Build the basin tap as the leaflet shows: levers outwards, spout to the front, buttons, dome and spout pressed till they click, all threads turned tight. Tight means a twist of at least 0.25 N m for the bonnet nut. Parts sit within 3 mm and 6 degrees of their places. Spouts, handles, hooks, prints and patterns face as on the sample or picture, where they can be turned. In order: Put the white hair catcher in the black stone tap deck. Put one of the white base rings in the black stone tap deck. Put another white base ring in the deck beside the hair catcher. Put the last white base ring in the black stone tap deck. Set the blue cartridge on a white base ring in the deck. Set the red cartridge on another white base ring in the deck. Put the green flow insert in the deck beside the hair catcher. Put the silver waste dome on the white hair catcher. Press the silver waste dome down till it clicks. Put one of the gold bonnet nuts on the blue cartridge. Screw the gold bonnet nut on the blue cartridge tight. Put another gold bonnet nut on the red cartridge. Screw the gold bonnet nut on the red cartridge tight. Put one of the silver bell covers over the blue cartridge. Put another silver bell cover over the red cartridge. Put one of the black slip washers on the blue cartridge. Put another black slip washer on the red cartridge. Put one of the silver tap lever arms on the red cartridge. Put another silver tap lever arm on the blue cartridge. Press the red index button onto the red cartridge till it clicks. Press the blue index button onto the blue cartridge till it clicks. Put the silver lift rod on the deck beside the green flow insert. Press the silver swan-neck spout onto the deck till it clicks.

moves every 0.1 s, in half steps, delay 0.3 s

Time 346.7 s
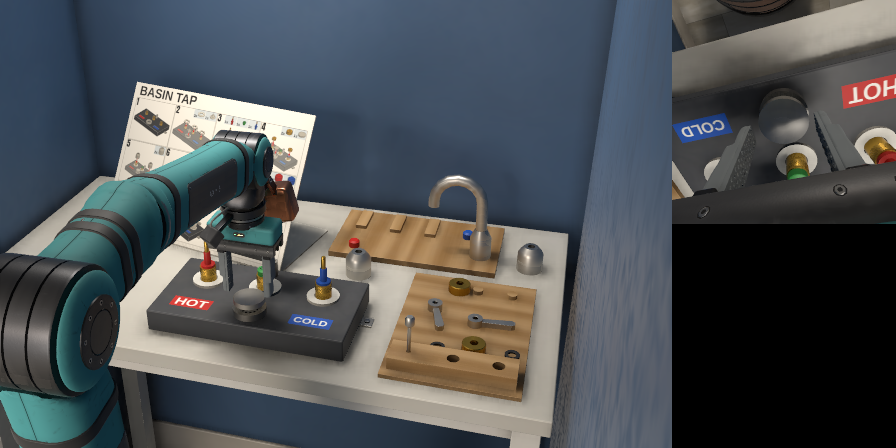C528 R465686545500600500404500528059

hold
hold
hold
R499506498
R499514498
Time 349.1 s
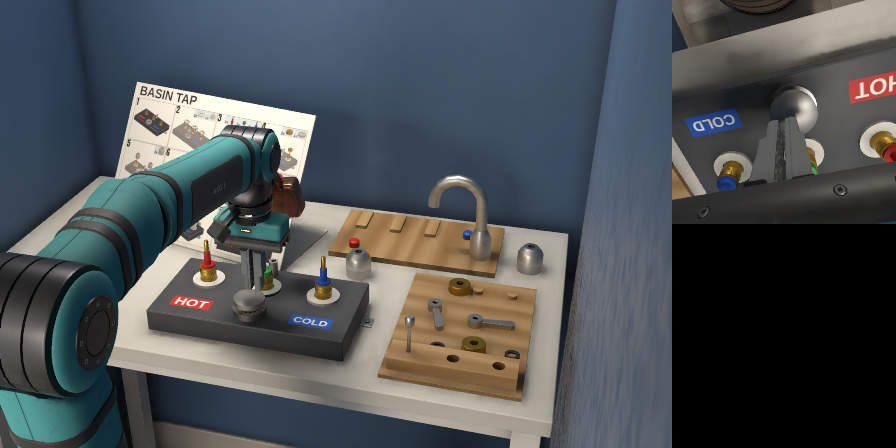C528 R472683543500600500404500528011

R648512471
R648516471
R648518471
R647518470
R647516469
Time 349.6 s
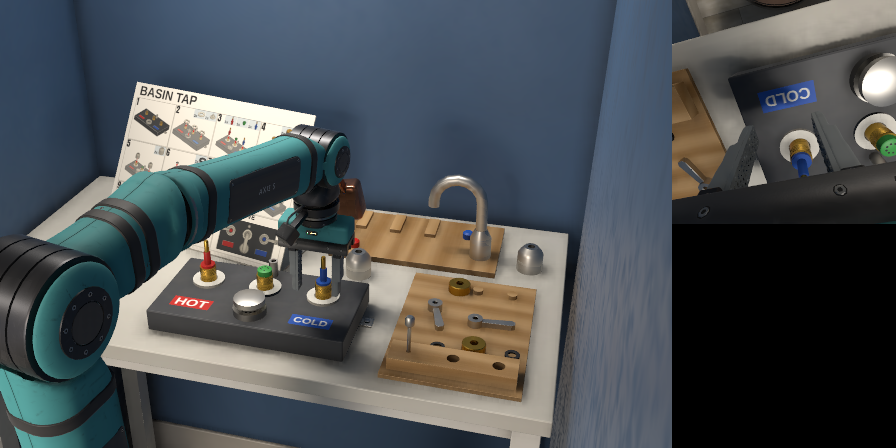C528 R499684538499600500404499528054

R647518469
R646518472
R646522472
R642526473
R630530475
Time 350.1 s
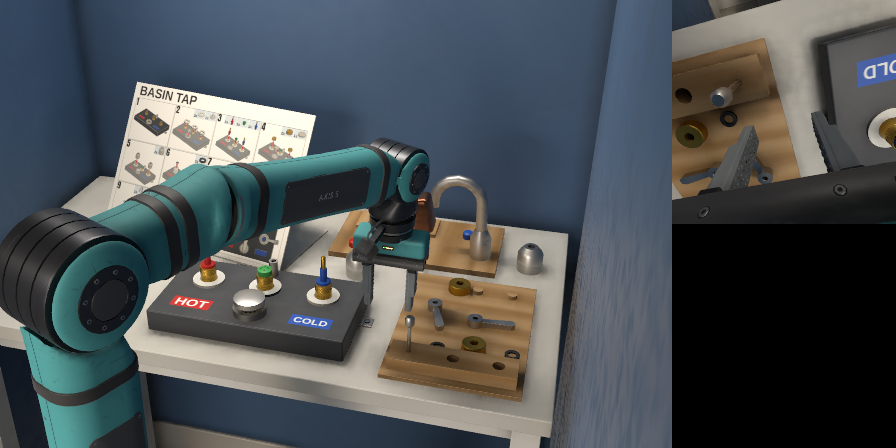C528 R528687533499600500404499528054

R612534478
R584534482
R557534488
R529524494
R512512497
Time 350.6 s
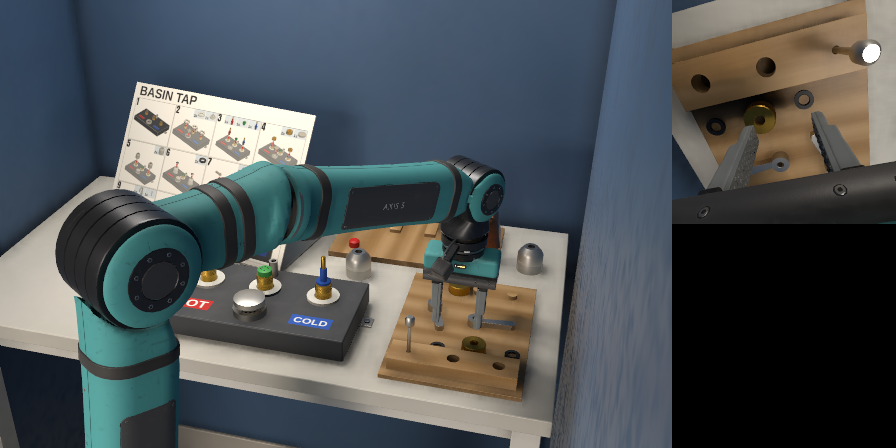C528 R553694528499600500404499528054

hold
R499500498
hold
hold
hold
hold
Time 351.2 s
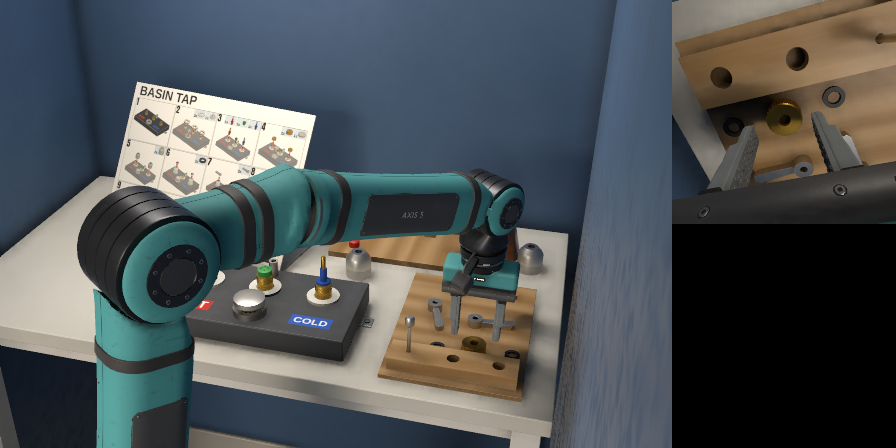C528 R556697528499600500404499528054

R496496499
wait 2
R496514499
R496532499
R496542499
R498538499
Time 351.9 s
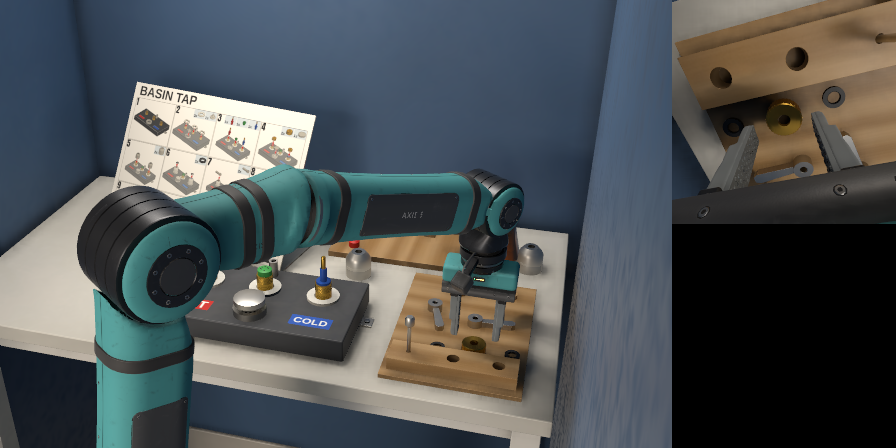C528 R556698528499600500404499528054

R498522499
R498510499
hold
hold
R498498499499500498460
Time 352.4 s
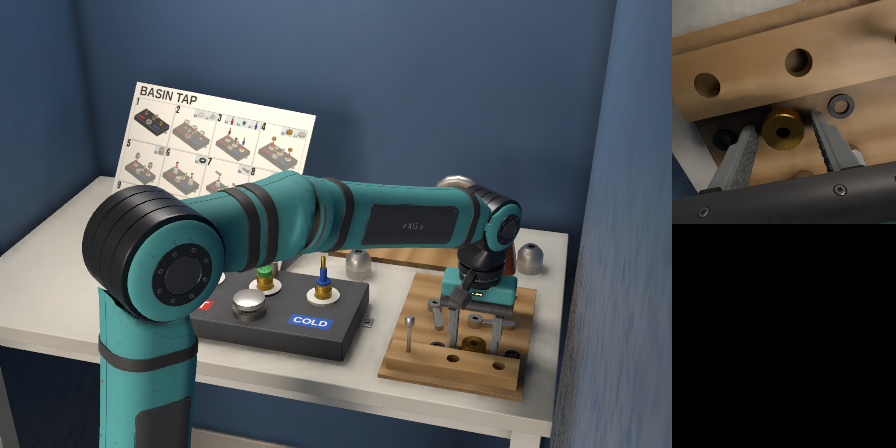C528 R556704528499600500404499528054

R498498499499500498460
R498498499500500500460
R498498499502500499490
R498498499502500499490
R498498499500500500490
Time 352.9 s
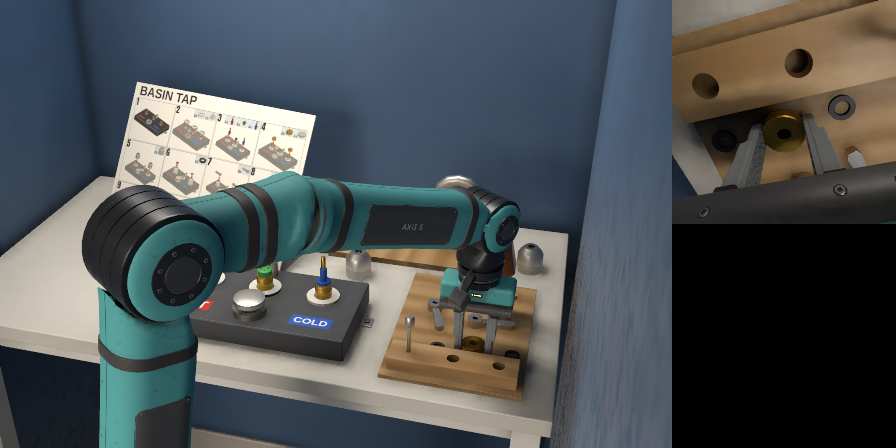C528 R556704528500600500404500528037

hold
hold
hold
hold
hold
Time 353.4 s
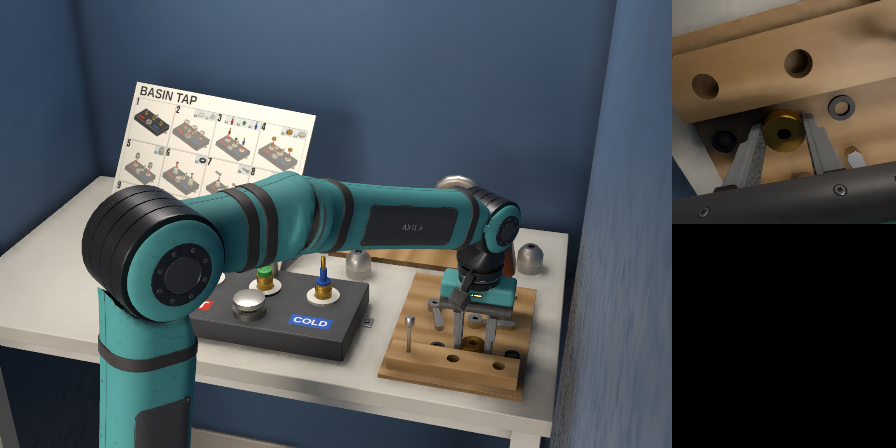C528 R556704528499600500404500528037

R494478502502496499500
R487458506502492499500
R465434514502480499500
R439422525500470500500
R418418535500460500500
R408420539500456500500
R405430540500452500500
R405436540500452500500
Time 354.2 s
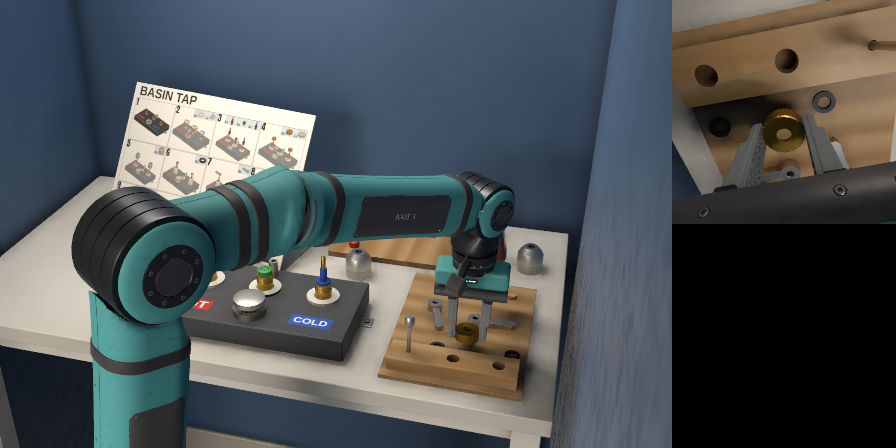C528 R550695530500600500402500517037

R407442540500450500500
R408444540500450502500
R409446538500450502500
R409448538500452502500
R407448540499452502500
